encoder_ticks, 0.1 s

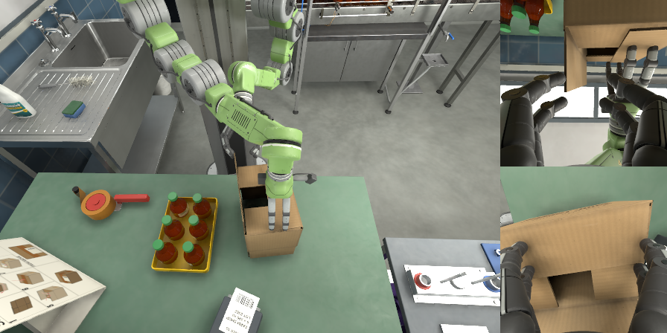R joints -30 56 28 16 44 -124 83, 611 117 241, 0 0 -100, 99 -16 0, 126, tips 18 -78 144, 18 78 144, -18 78 144, -18 -78 144. L joints -38 -42 47 121 -6 -78 -43, 472 36 310, 90 -14 -41, 16 99 0, 53, tips 18 38 146, 18 -31 146, -18 -30 146, -18 30 146. Torso joints 824. Base. Camera 942 25 897, -58 4 -82, 13 99 -5
1701,2684,2370,2228,2546,632,2994,126,18,-78,144,18,78,144,-18,78,144,-18,-78,144,1621,1575,2586,3421,1974,1159,1558,53,18,38,146,18,-31,146,-18,-30,146,-18,30,146,824,0,0,2048

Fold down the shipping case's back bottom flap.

1701,2685,2359,2231,2540,640,2989,125,18,-76,145,18,76,145,-18,78,145,-18,-73,146,1624,1576,2586,3419,1977,1159,1556,46,18,34,146,18,-32,146,-18,-31,146,-18,32,146,824,0,0,2048
